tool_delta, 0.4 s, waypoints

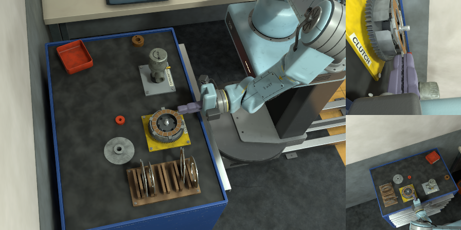R 90 886 556, -97 12 -22, -10 -99 -8, 1. Camera 935, 6 85 52, 100 -7 0

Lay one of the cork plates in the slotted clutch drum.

R500493501500500500499
